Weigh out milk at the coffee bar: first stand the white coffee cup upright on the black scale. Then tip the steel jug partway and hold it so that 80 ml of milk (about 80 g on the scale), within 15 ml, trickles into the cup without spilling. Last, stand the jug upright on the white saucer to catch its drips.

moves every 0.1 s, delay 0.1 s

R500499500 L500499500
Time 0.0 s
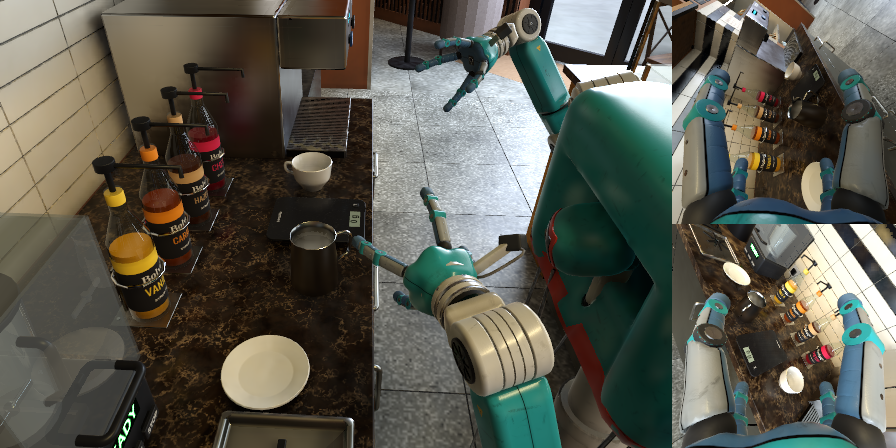C536 R555584494421532447445502583126t500427623i572500623m500572623r428500623e636623499 L526597373478524595596523516126t500573623i573500623m500427623r427500623e563644293

R497502501499502499500
R491506503497506497500
R482512507495512493500
R473518510493517490500
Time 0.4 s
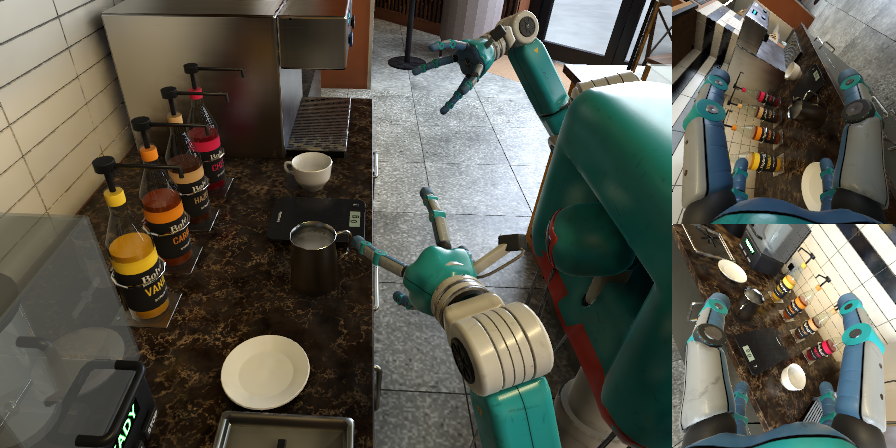C536 R552587495419533451450506586126t500427623i572500623m500572623r428500623e636623499 L526597373478524595596523516126t500573623i573500623m500427623r427500623e563644293

R466523512491521488500
R461527514490524487500
R458528515490526486500
R458528515489527485500
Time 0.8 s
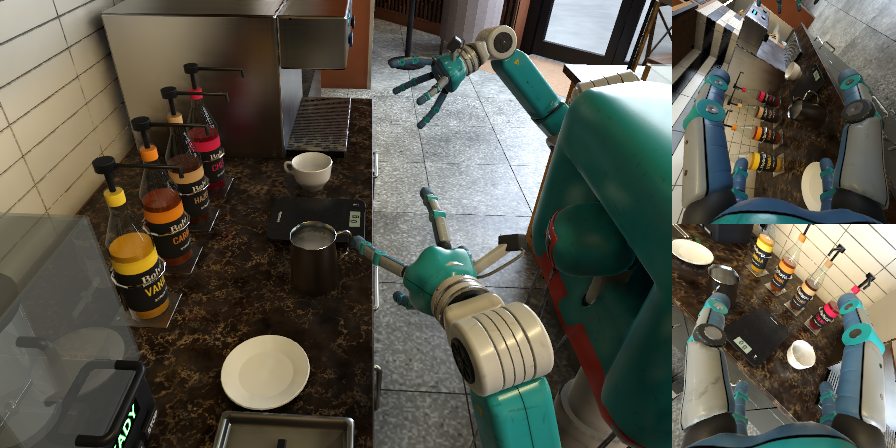C536 R536598501415544473483525595126t500427623i572500623m500572623r428500623e636622500 L526597373478524595596523516126t500573623i573500623m500427623r427500623e563644293

R459526515489527485500e473489516
R461523514489526486500e465490516
R463521513489527485500e461488516
R465520512489527485500e456486514
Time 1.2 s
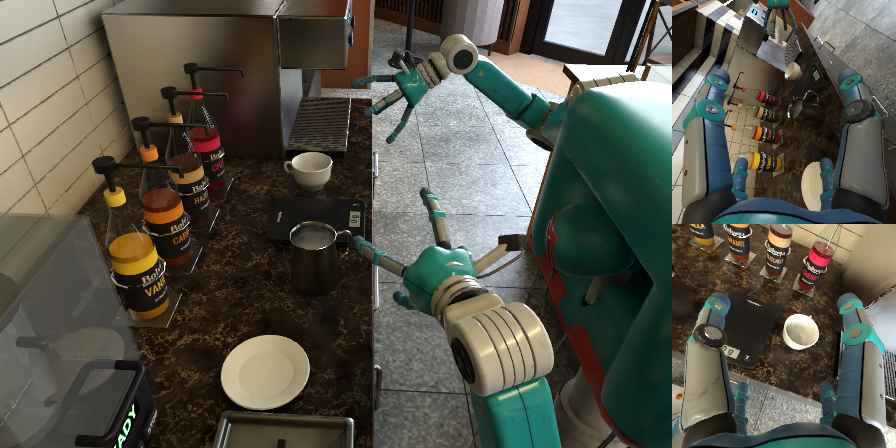C536 R521609506419559494521537590126t500427623i572500623m500572623r428500623e625617507 L526597373478524595596523516126t500573623i573500623m500427623r427500623e563644293

R467517512489527485500e453485511
R468517512489526485500e449486507
R467518513489525486500e447490501
R465522513490523487500e447495494
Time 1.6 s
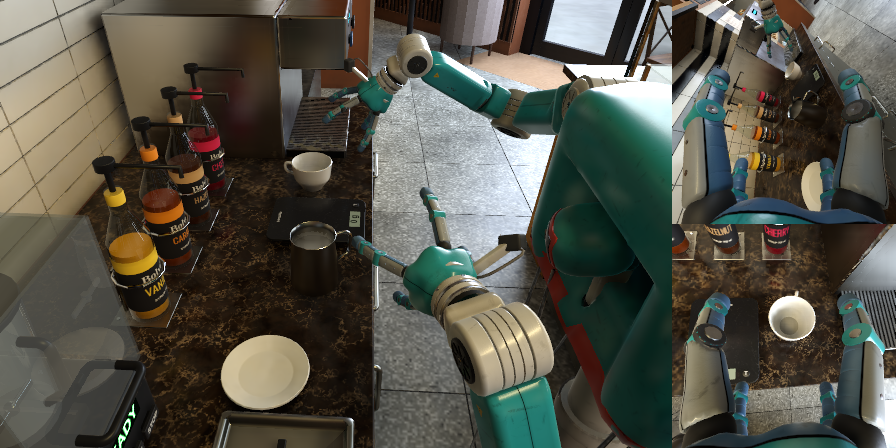C536 R505619513440579514566540564126t500427623i572500623m500572623r428500623e604610511 L526597373478524595596523516126t500573623i573500623m500427623r427500623e563644293

R464526513492519489500
R466528512494514493500
R473524510497508496500
R481518507
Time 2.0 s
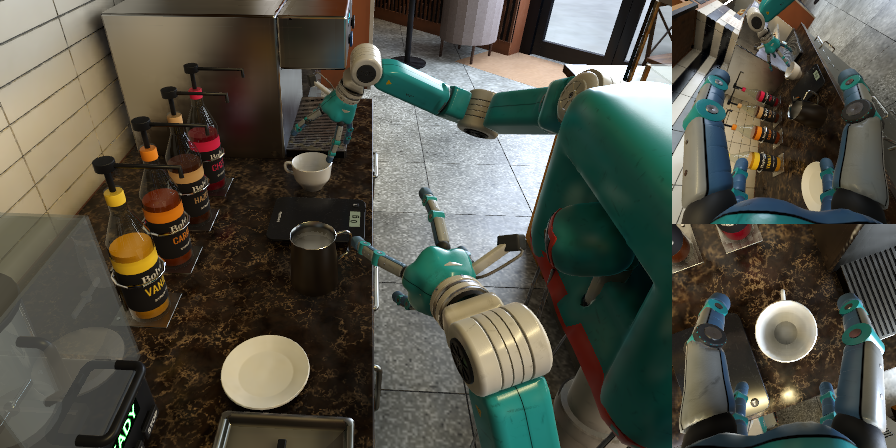C536 R490631518456588519585534540126t500427623i572500623m500572623r428500623e583609508 L525597373478524595596523516126t500573623i573500623m500427623r427500623e563644293

R490510504500500500500
hold
hold
R501499500
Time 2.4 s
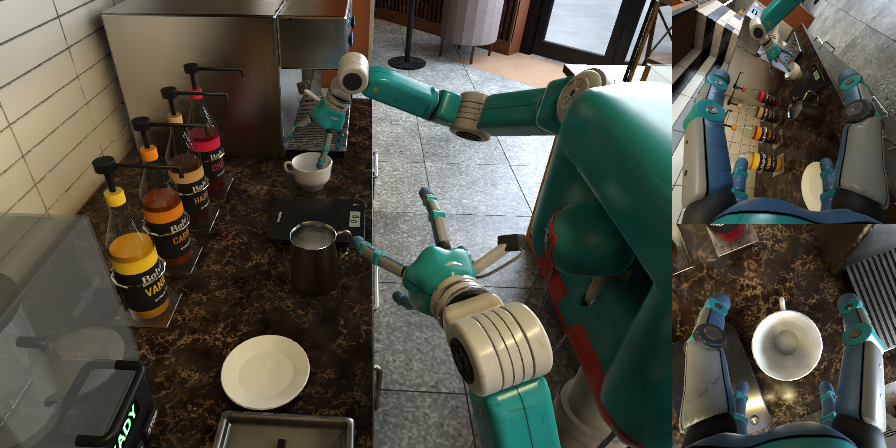C536 R486635519457588519586533539126t500427623i572500623m500572623r428500623e578609505 L525597373478524595596523516126t500573623i573500623m500427623r427500623e563644293

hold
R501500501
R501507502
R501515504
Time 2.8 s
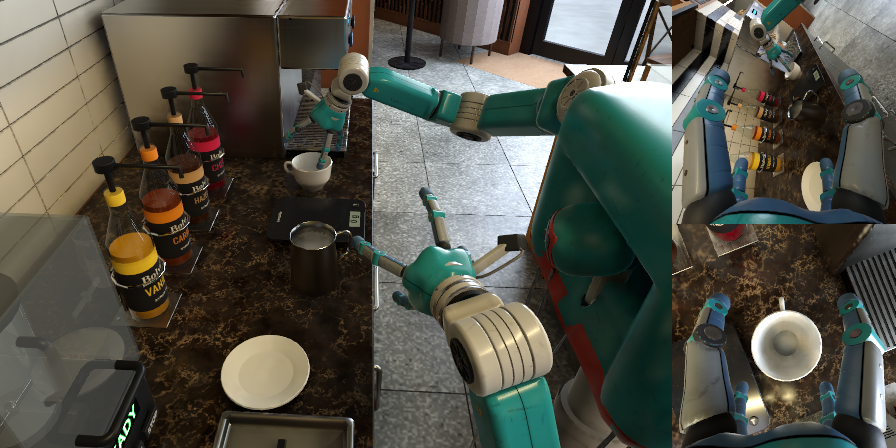C536 R486636520457588519586533539126t500427623i572500623m500572623r428500623e578610505 L525597373478524595596523516126t500573623i573500623m500427623r427500623e563644293

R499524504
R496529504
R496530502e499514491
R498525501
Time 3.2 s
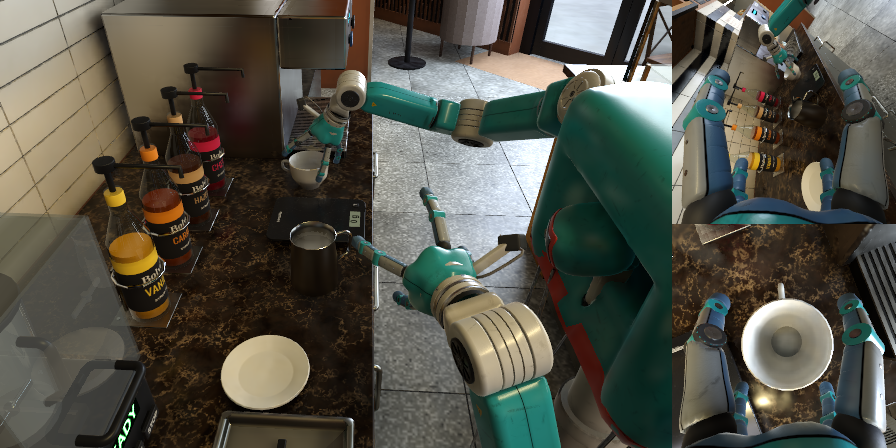C536 R485647521457588519586533539126t500427623i572500623m500572623r428500623e579613504 L526597373478524595596523516126t500573623i573500623m500427623r427500623e563644293

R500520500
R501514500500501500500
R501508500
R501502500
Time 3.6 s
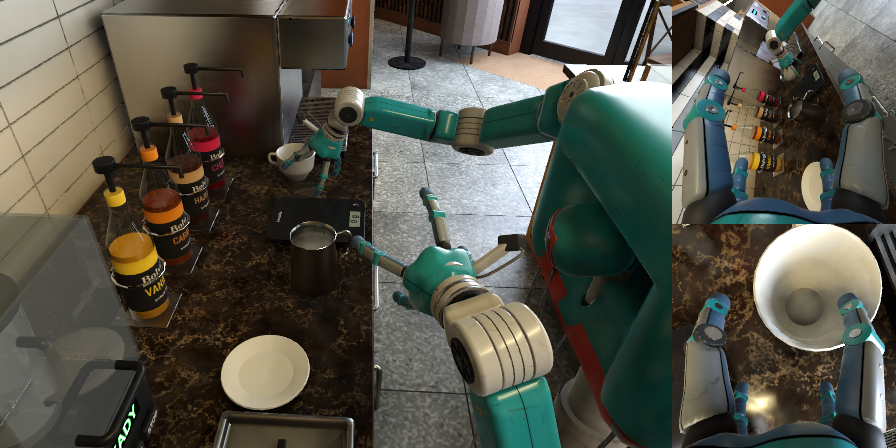C536 R485656521457588519586533539126t500427623i572500623m500572623r428500623e579617501 L526597373478524595596523516126t500573623i573500623m500427623r427500623e563644293

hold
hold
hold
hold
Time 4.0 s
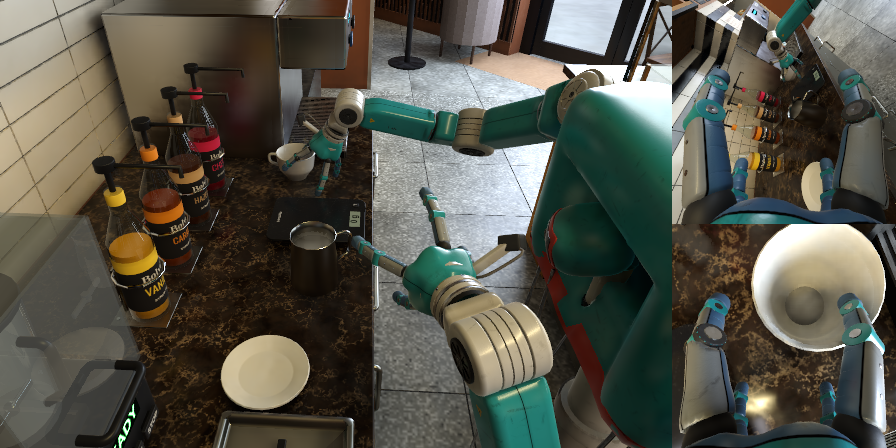C536 R485656521457588519586533539126t500427623i572500623m500572623r428500623e579617501 L526597373478524595596523516126t500573623i573500623m500427623r427500623e563644293

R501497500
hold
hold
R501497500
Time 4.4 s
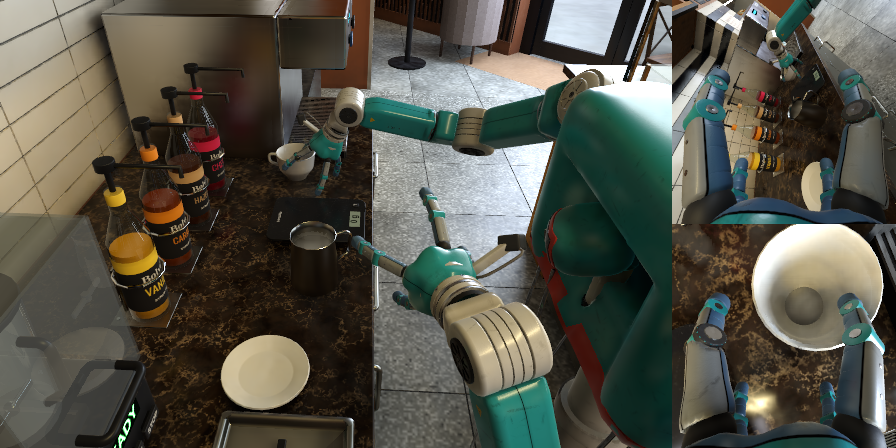C536 R485655522457588519586533539126t500427623i572500623m500572623r428500623e579617501 L525597373478524595596523516126t500573623i573500623m500427623r427500623e563644293

R501490500
R501481500
R501474499
R501469499
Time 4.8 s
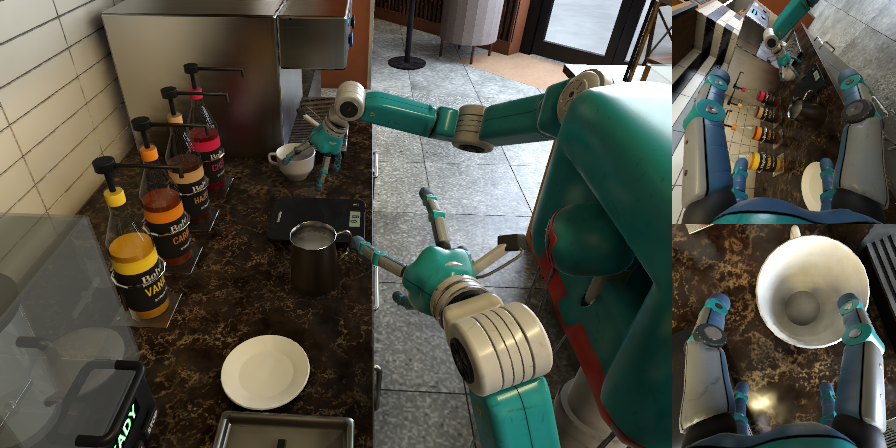C536 R485651522457588519586533539126t500427623i572500623m500572623r428500623e579615502 L525597373478524595596523516126t500573623i573500623m500427623r427500623e563644293

R501466500
R500467501e494489504
R494472508e489488501
R488479516500501501500e484487499
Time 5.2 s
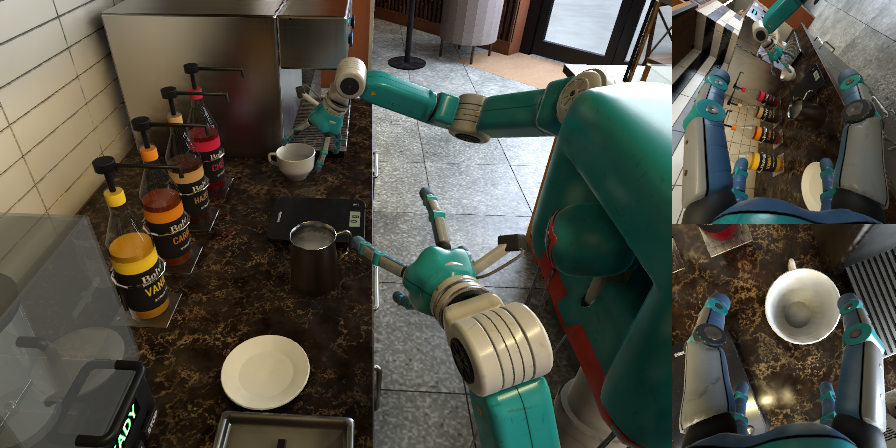C536 R485637522457588519586533539126t500427623i572500623m500572623r428500623e577610505 L526597373478524595596523516126t500573623i573500623m500427623r427500623e563644293

R483490523501502502500
R481500525501502502500 L501499500
R485506519500502501500
R492509510
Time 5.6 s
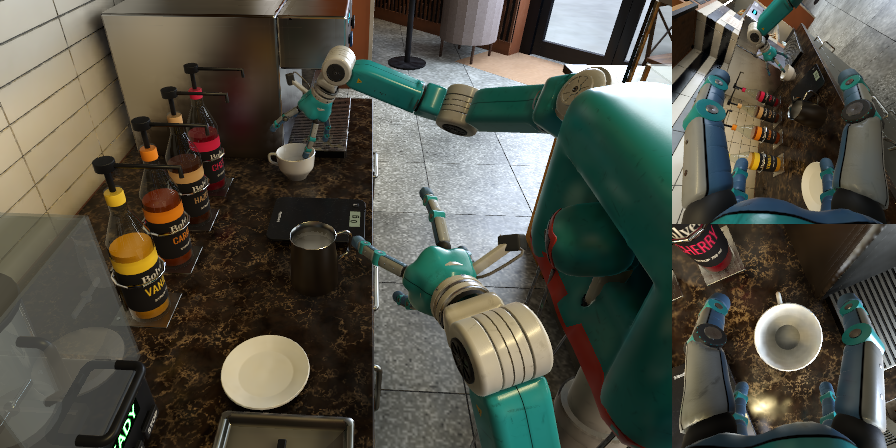C536 R477634532456587521586534537126t500427623i572500623m500572623r428500623e570605503 L526597373478524595596523516126t500573623i573500623m500427623r427500623e563644293

R498506504
hold
hold
hold
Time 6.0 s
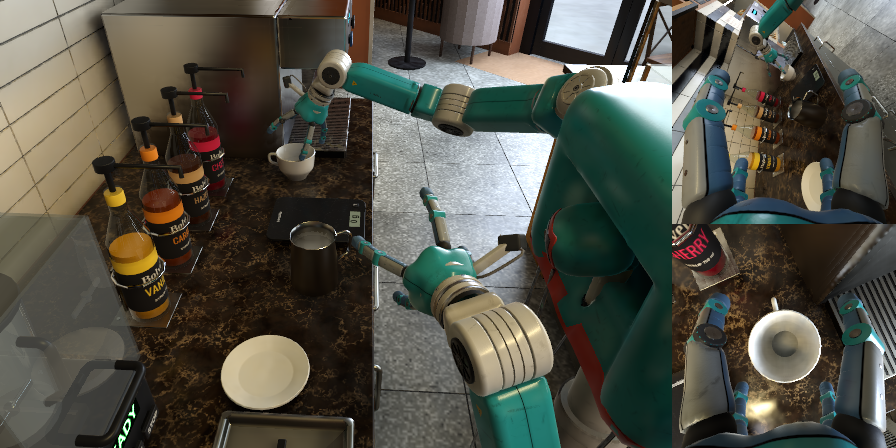C536 R476637533456587521587535536126t500427623i572500623m500572623r428500623e567604502 L526597373478524595596523516126t500573623i573500623m500427623r427500623e563644293

R499506501
R498515502
R497523502
R497526503
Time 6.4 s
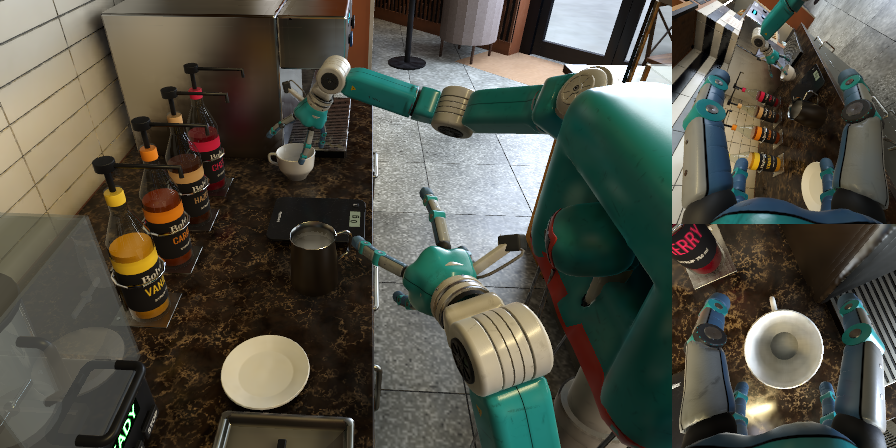C536 R475641534456587521587535536126t500427623i572500623m500572623r428500623e567605501 L526597373478524595596523516126t500573623i573500623m500427623r427500623e563644293

R497526502
R499522501
R501518500
R502513500
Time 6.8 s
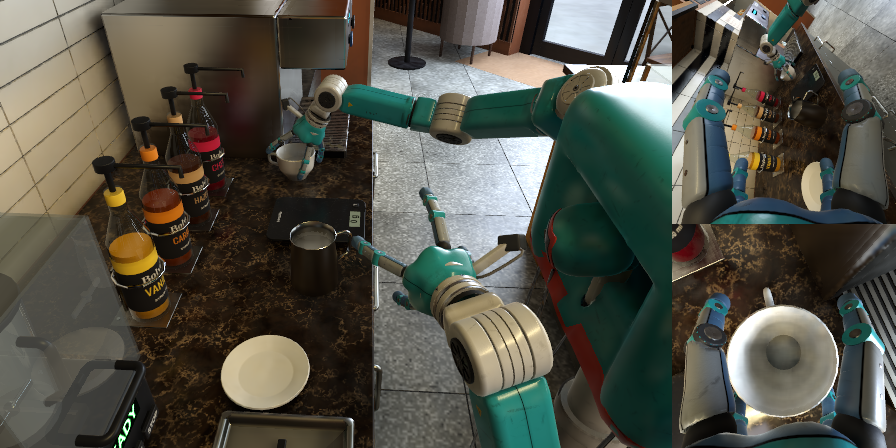C536 R474653535456587521587534536126t500427623i572500623m500572623r428500623e565608499 L525597373478524595596523516126t500573623i573500623m500427623r427500623e563644293

R501506500
hold
hold
Rt500504500i496500500m500496500r504500500
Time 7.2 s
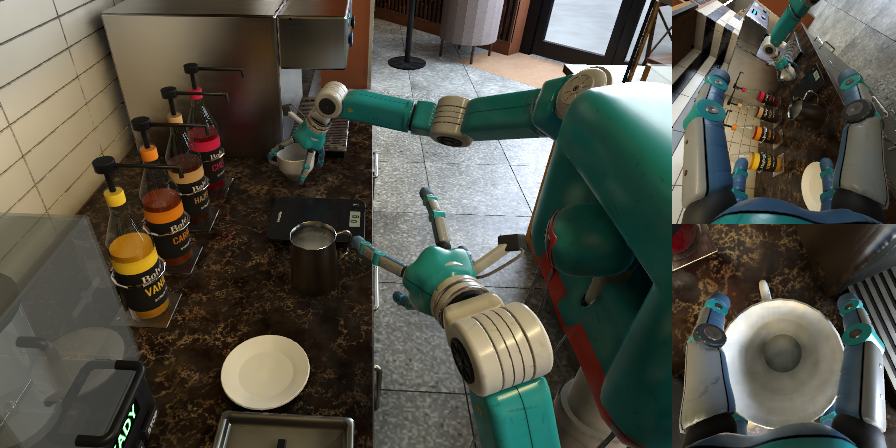C536 R474655535456587521587535536126t500427623i572500623m500572623r428500623e565609498 L526597373478524595596523516126t500573623i573500623m500427623r427500623e563644293

Rt500512500i488500500m500488500r512500500
Rt500512500
Rt500510499i490500499m500490499r510500499
Rt500507499i490500499m500490499r510500499
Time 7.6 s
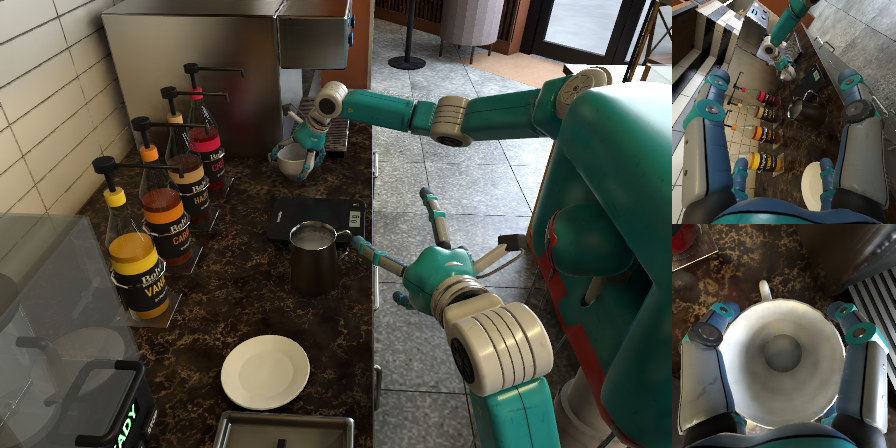C536 R474655535456587521587535536109t500439623i561500624m500561624r439500624e565609498 L526597373478524595596523516126t500573623i573500623m500427623r427500623e563644293

R501499500t500494500i489500500m500489500r511500500
Rt500492500i488500500m500488500r512500500
Rt500497500i498500500m500498500r502500500
Rt500506501i493500501m500493501r508500501
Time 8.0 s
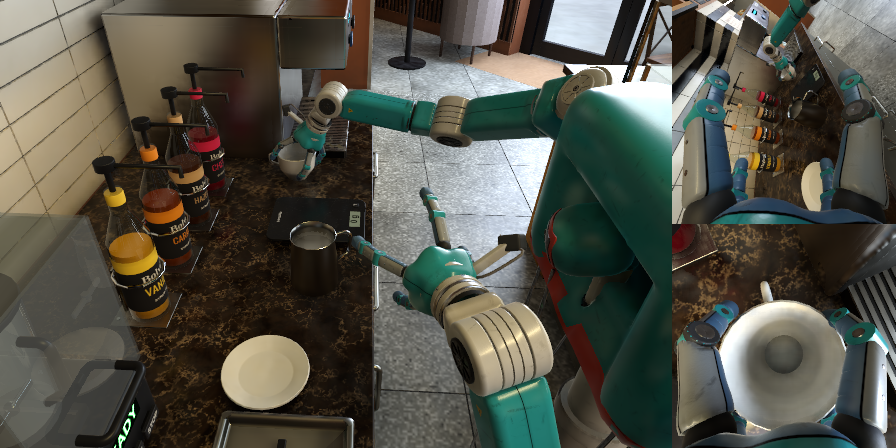C536 R474656535456587521587534536105t500435623i553500623m500553623r446500623e565609498 L526597373478524595596523516126t500573623i573500623m500427623r427500623e563644293

Rt500511501i488500500m500488500r514500500
Rt500511501i485500500m500485500r517500500
Rt500509501i485500500
R501497500m500485500
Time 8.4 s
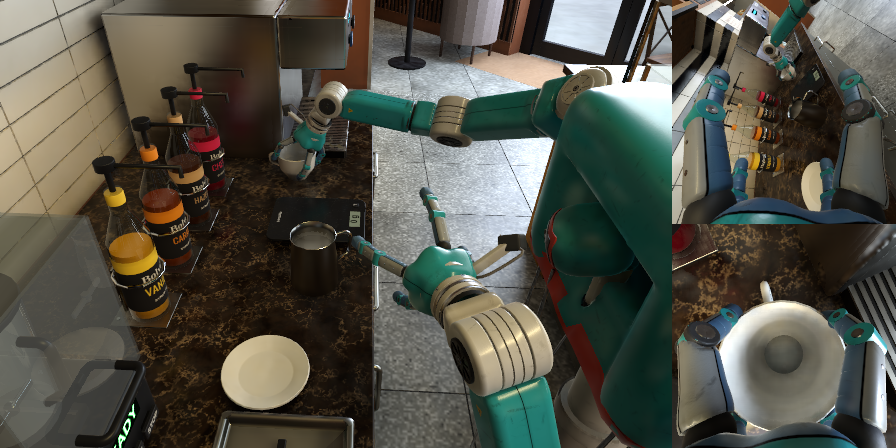C536 R474656535456587521587534536099t500440623i552500623m500552623r446500623e565609498 L526597373478524595596523516126t500573623i573500623m500427623r427500623e563644293

R501489499r517500500
R501479498r516500500
R503469492e504497504
R505464483500499500500
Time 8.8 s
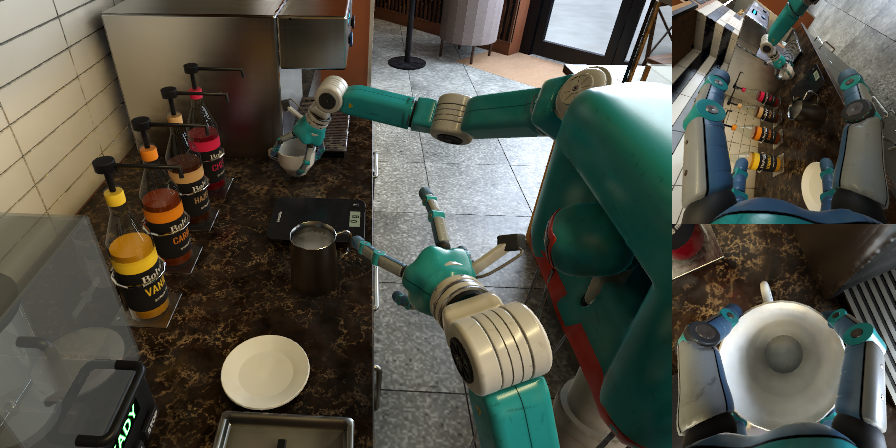C536 R474650534456587521587534536099t500440623i551500623m500552623r446500623e566608499 L525597373478524595596523516126t500573623i573500623m500427623r427500623e563644293

R508474468500497500500
R511485456500496500500
R513495450500496500500
R512497449500496500500e512517497
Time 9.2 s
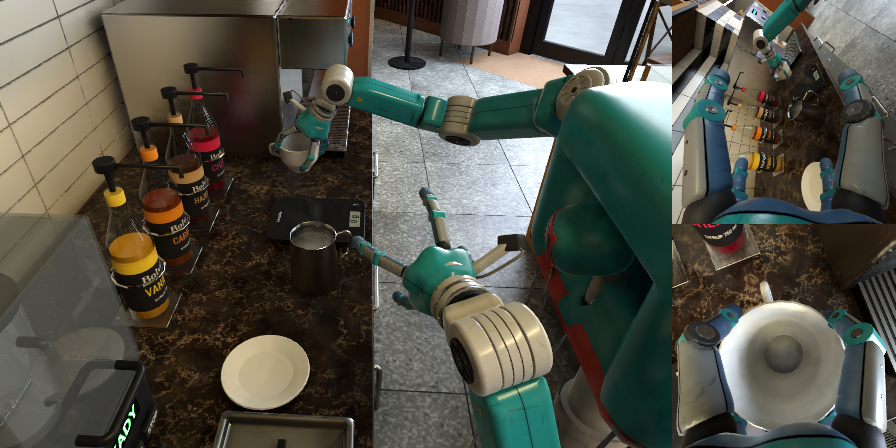C536 R478641519455587520585535540099t500440623i551500623m500552623r446500623e571610501 L525597373478524595596523516126t500573623i573500623m500427623r427500623e563644293

R512498448500496500500e508517494
R512498447500495500500e505515493
R512498448500495500500
R512501450500496499500
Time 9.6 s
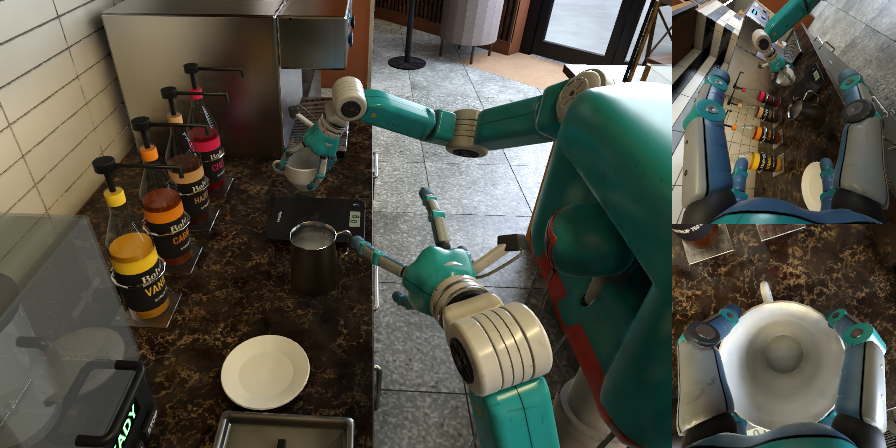C536 R483641496454587517582535546099t500440623i551500623m500552623r446500623e575617499 L525597373478524595596523516126t500573623i573500623m500427623r427500623e563644293

R510507460500497499500
R507514471499498500500i487501500m499486499r516501500
R504517486i487501500m499486499r516501500
R501516495i487501500m499486500r517501500
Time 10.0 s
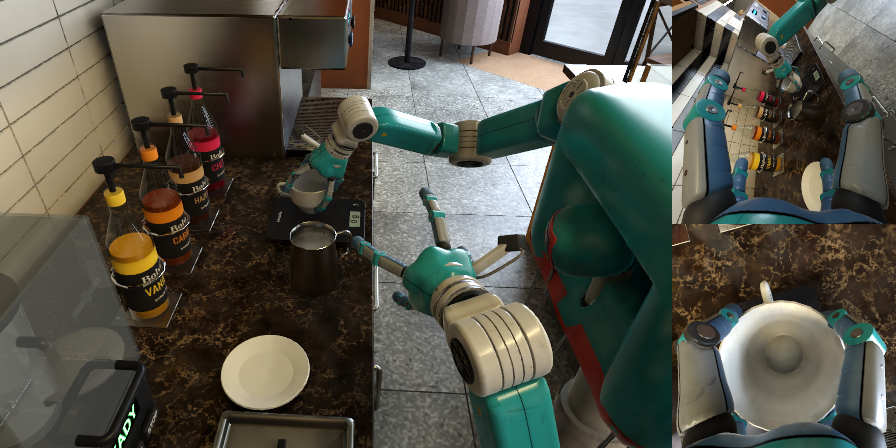C536 R486645482454587515580534549099t500440623i551500623m500552623r446500623e576622496 L525597373478524595596523516126t500573623i573500623m500427623r427500623e563644293

R501512500i487501500m498486500r517501500
R501507500i487501500m498486500r516501500
R501503500i487501500m498486500r516501500
Ri487501500m498486499r517501499
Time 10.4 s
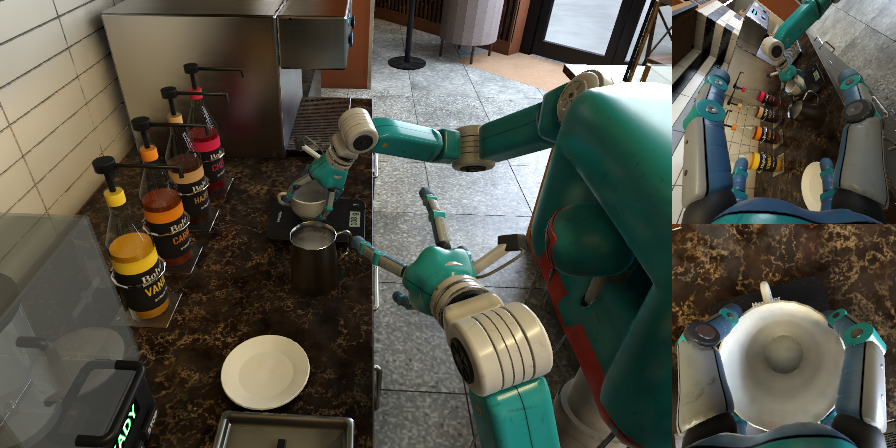C536 R486651481453587515580535549099t500440623i551500623m500552623r446500623e578624495 L526597373478524595596523516126t500573623i573500623m500427623r427500623e563644293

Ri487501500m498486499r517501499
Ri487501500m498486499r516501499
R501498500i487501500m498486500r515501500
Ri487502500m498486500r516502500
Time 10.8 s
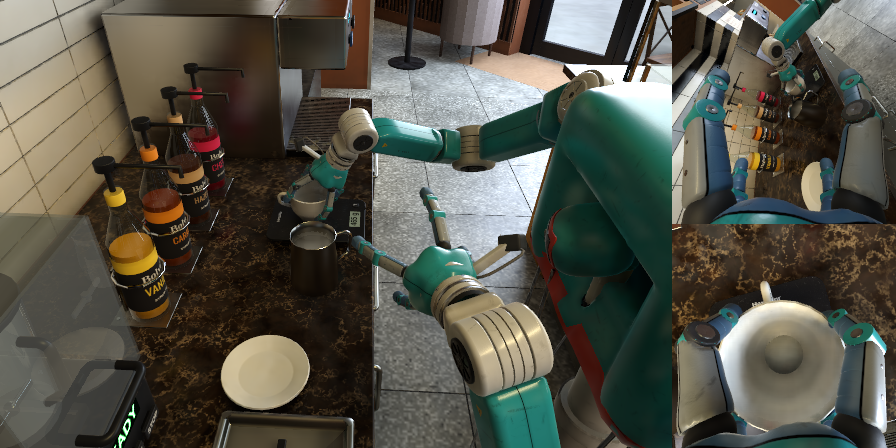C536 R486651481453587514580535549099t500439623i551500623m500552623r446500623e578624495 L526597373478524595596523516126t500573623i573500623m500427623r427500623e563644293

Ri487502500m498486500r516502500
Ri487502500m498486500r517502500
R501498500500500500500i487502500m498486500r516502500
Ri487502500m498486500r516502500
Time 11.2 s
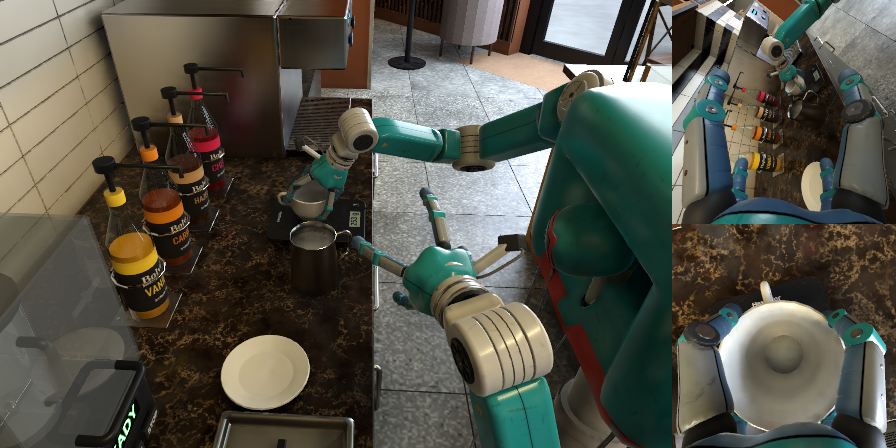C536 R486651481453587514580535548099t500440623i551500623m500552623r446500623e578624495 L526597373478524595596523516126t500573623i573500623m500427623r427500623e563644293

Ri487502500m498486500r516502500
Ri488502500m498486500r516502500
Rt499507502i488502500m498486500r516502500
Rt500504501i494501500m499493500r508501500
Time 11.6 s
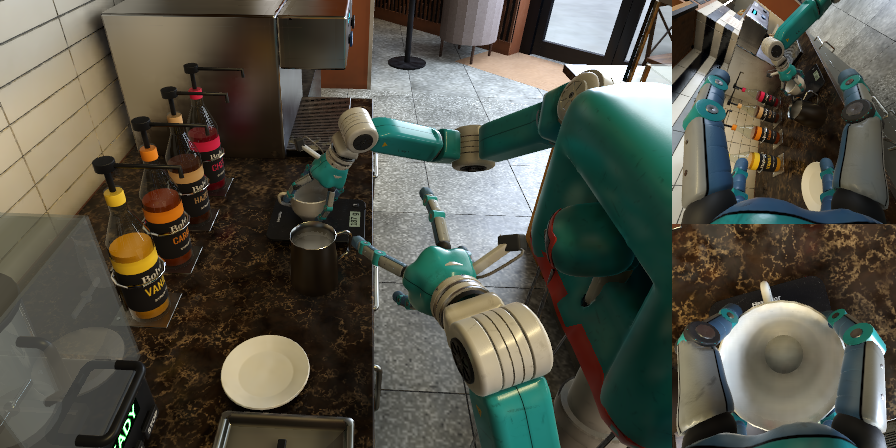C536 R486651481454587514580535548099t500440623i551500623m500552623r446500623e577624495 L526597373478524595596523516126t500573623i573500623m500427623r427500623e563644293

Rt500500499i500500501m500501500r499500500
Rt500499500i502500500m500502500r498500500
Rt500497500i503500500m500503500r497500500
Rt500496500i503500500m500503500r497500500
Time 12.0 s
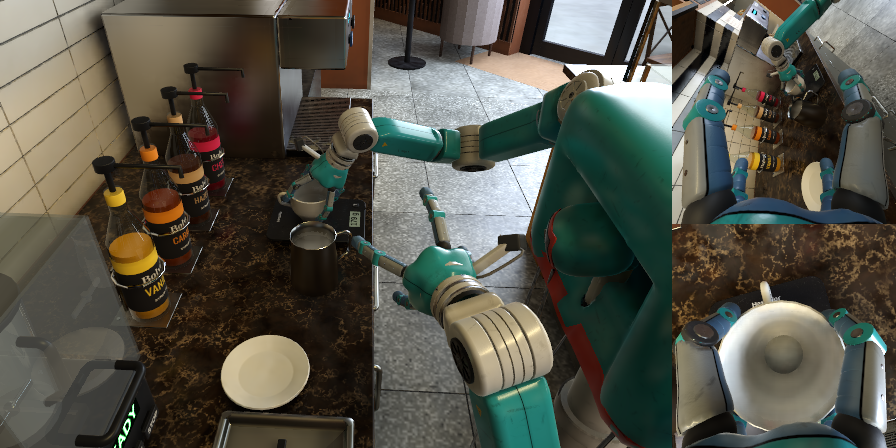C536 R486651481454587514580535548103t500438623i553500623m500554623r444500623e577624495 L526597373478524595596523516126t500573623i573500623m500427623r427500623e563644293

Rt500493500i512500500m500510500r492500500
Rt500493500i517500500m500514500r488500500
Rt500496500i513500500
hold
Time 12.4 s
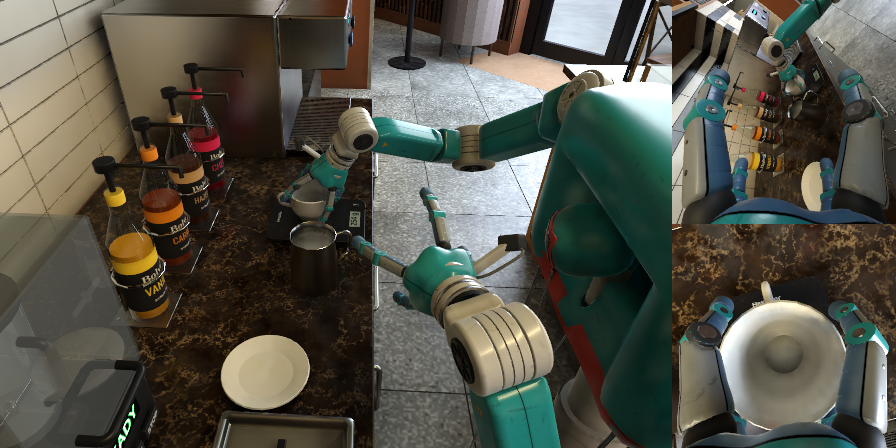C536 R486651481454587514580535548118t500431623i564500624m500562624r437500623e577624495 L526597373478524595596523516126t500573623i573500623m500427623r427500623e563644293

Rt500501500
Ri499500500
hold
R501494499
R503486499
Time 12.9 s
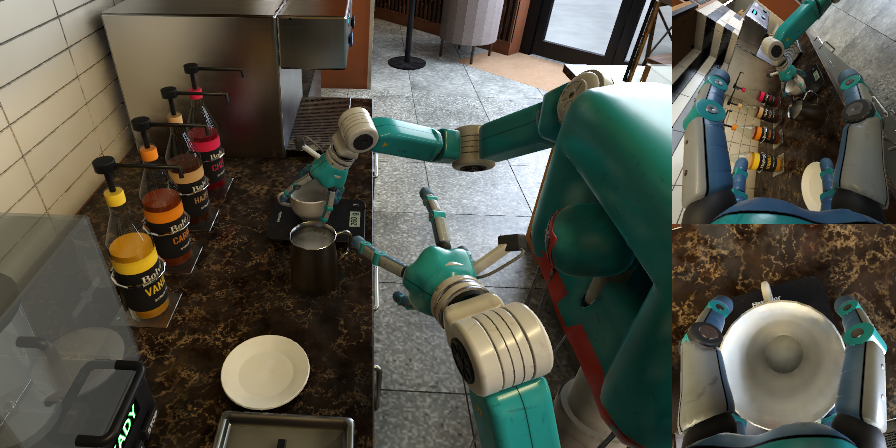C536 R486651481454587514580535548125t500430623i569500624m500569623r431500623e578624495 L526597373478524595596523516126t500573623i573500623m500427623r427500623e563644293

R505474499
R506464498
R507458493501497499500
R507457487501493497500e487474511
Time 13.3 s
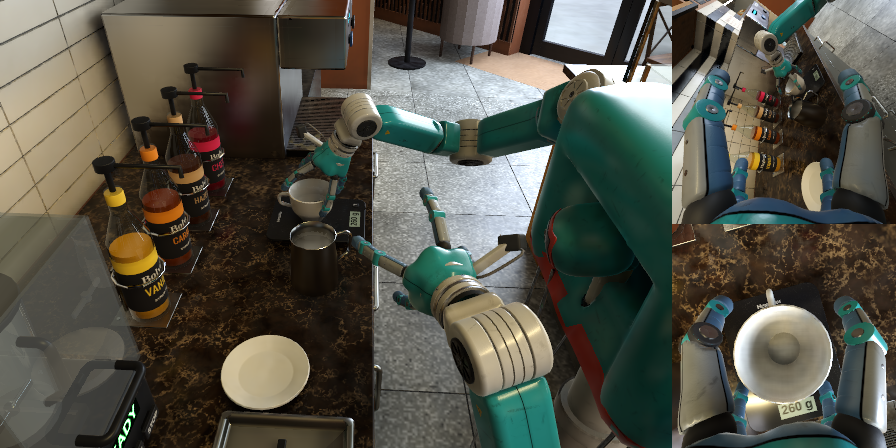C536 R488643480453587515580535548125t500430623i569500624m500569623r431500623e576620497 L526597373478524595596523516126t500573623i573500623m500427623r427500623e563644293

R506464477500487494500e482471509
R504475466500481490500e478470505
R502486457500475487500e474470500
R501491454500473486500e472467497
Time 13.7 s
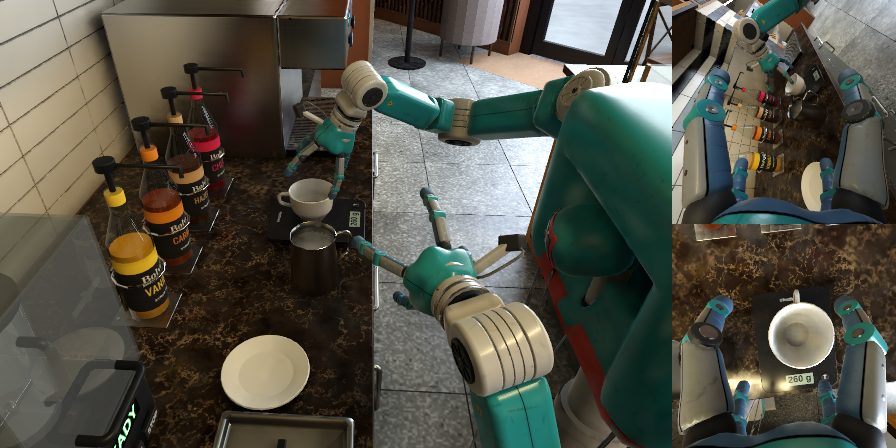C536 R490627471459591507573528563125t500430623i569500624m500569623r431500623e568609500 L526597373478524595596523516126t500573623i573500623m500427623r427500623e563644293

R501496452500473487500e470472490
R501498451500474487500e469477484
R501501451500478489500e471487479
R501505453500485493500e475490479
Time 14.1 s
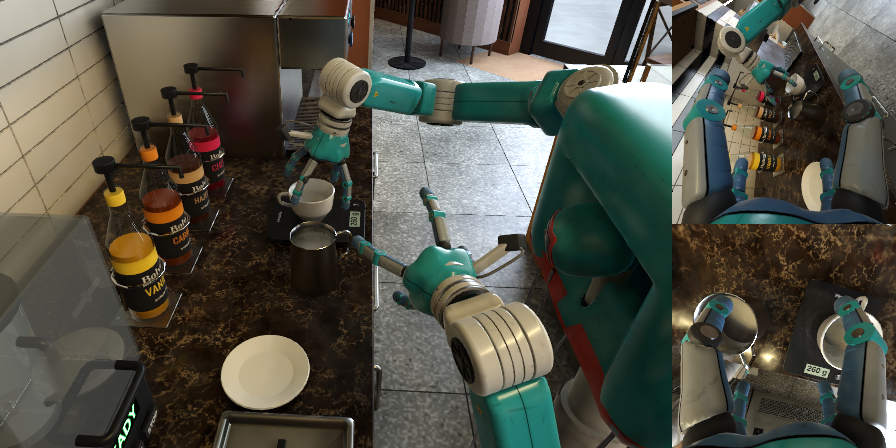C536 R491625450478597495547515587125t500430623i569500624m500569623r431500623e556597496 L526597373478524595596523516126t500573623i573500623m500427623r427500623e563644293

R501507462499492496500e482495483
R501506475499497498500
R502504486
R501500495
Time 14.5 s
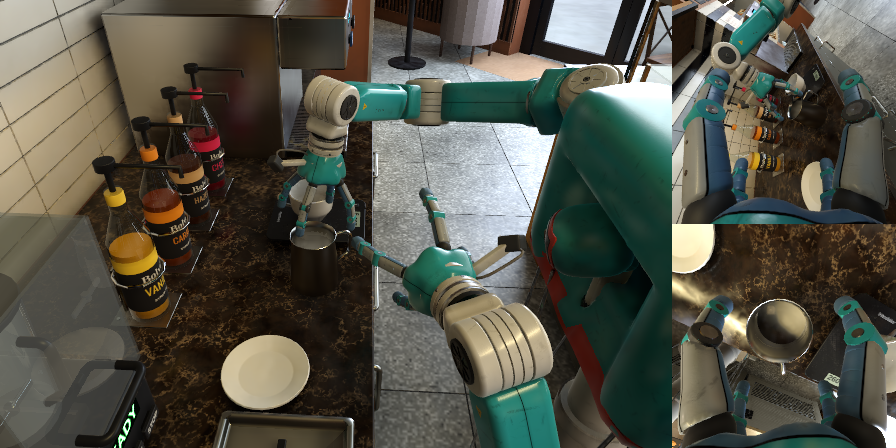C536 R492628434487599493534512593125t500430623i569500624m500569623r431500623e547594488 L525597373478524595596523516126t500573623i573500623m500427623r427500623e563644293

R501499499
hold
hold
hold
R497505500t500505500i496500500m500495500r505500500
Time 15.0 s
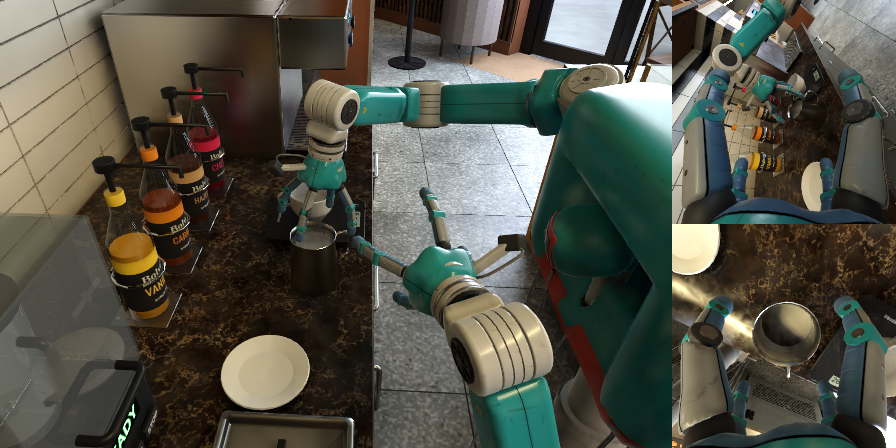C536 R492628432487599492534512593125t500430623i569500624m500569623r431500623e547595488 L526597373478524595596523516126t500573623i573500623m500427623r427500623e563644293

R494513500
R495521500t500505500i496500500r505500500
R498524500t500503500i496500500m500496500r504500500
R500521500t500503500
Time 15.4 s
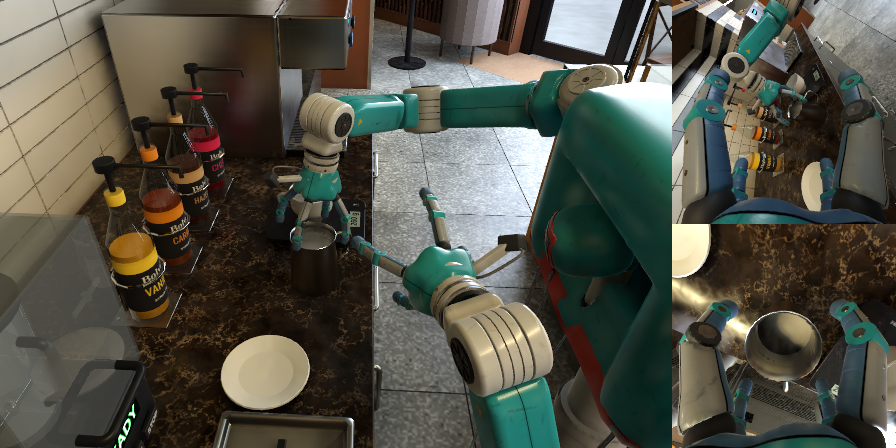C536 R490634432487599492534512593116t500435623i565500624m500564623r436500623e547597487 L525597373478524595596523516126t500573623i573500623m500427623r427500623e563644293

R501515500t500499500i499500500m500498500
R501507500t500503501i493500501m500492501r508500501
Rt500499500i499500500m500498500r502500500
R501499500t500505501i493500501m500493501r508500501
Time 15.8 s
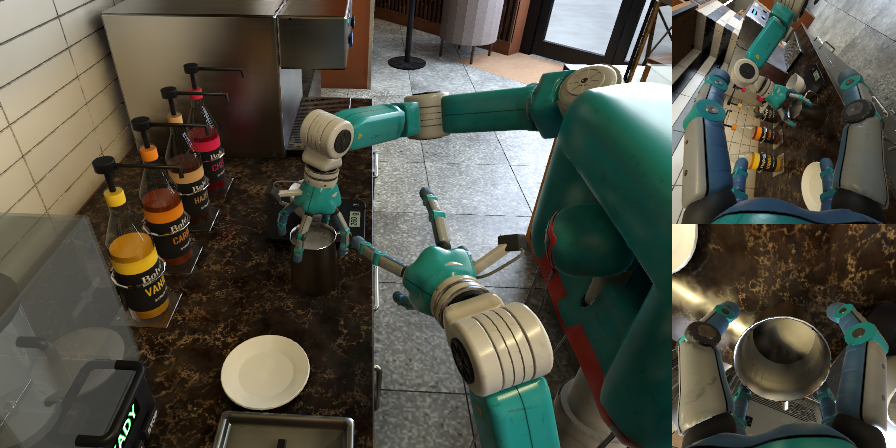C536 R490641432487599492534512593108t500438624i560500624m500559624r441500624e548600487 L526597373478524595596523516126t500573623i573500623m500427623r427500623e563644293

Rt500500499i502500499m500504499r496500499
Rt500503499i499500499m500498499r502500499
Rt500510499i492500499m500491499r509500499
Rt500512500i490500500r511500500
Rt500511500i489500500m500488500r512500500
Rt500507500i489500500m500488500r512500500
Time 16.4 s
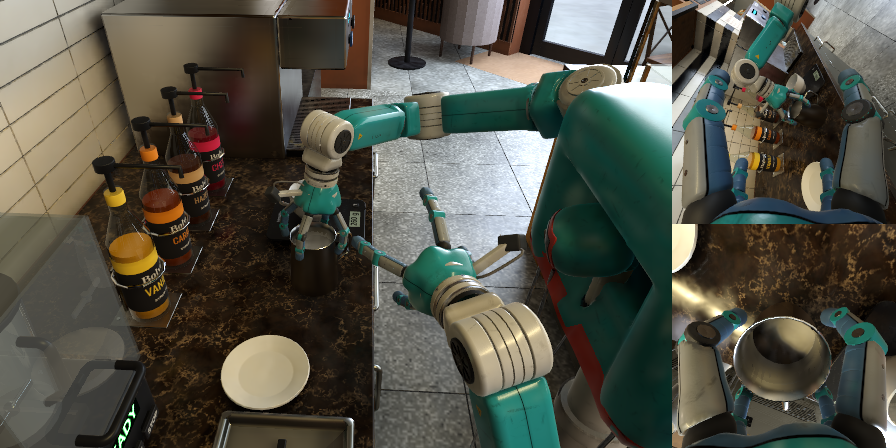C536 R490641432487599492534512593090t500447623i553500623m500551623r449500623e548600487 L526597373478524595596523516126t500573623i573500623m500427623r427500623e563644293

Rt500505500i489500500m500488500r499500500
R500499500t500498500i489500500m500501500r499500500
Rt500496500i499500500m500499500r501500500
Rt500508499i486500497m500483497r520500497
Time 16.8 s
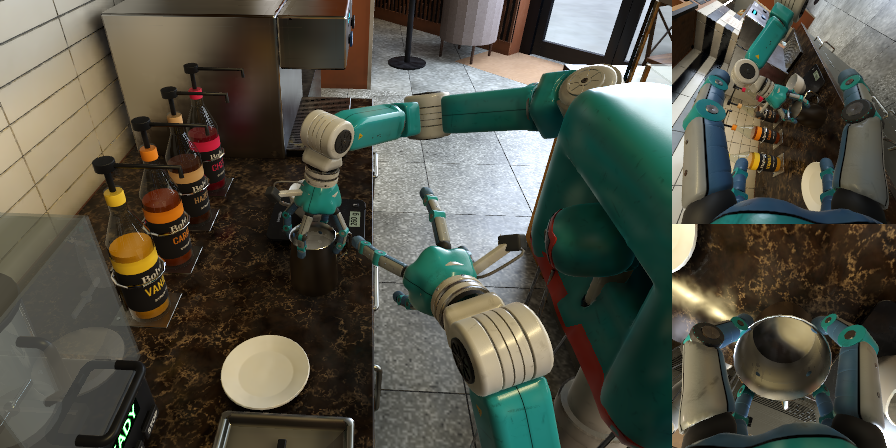C536 R490641432487599492534512593081t500452623i543500624m500546623r451500623e548600487 L526597373478524595596523516126t500573623i573500623m500427623r427500623e563644293

Rt500521497i470500490m500467491r535500492
Rt500529494i460500483m500457485r544500485
hold
R500497499
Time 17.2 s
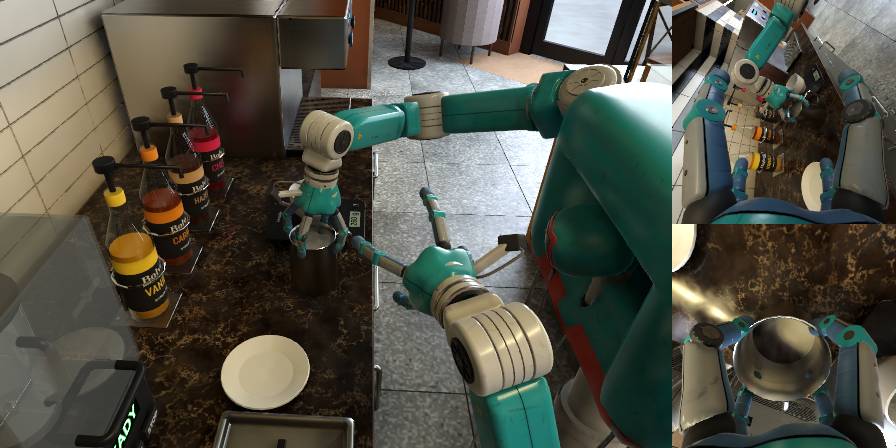C536 R490641432487599493534511593077t500454623i541500623m500545623r453500623e548600486 L526597373478524595596523516126t500573623i573500623m500427623r427500623e563644293

R500491499
R501483500499502501500t500524495
R501476501500507501500
R501473502500514501500
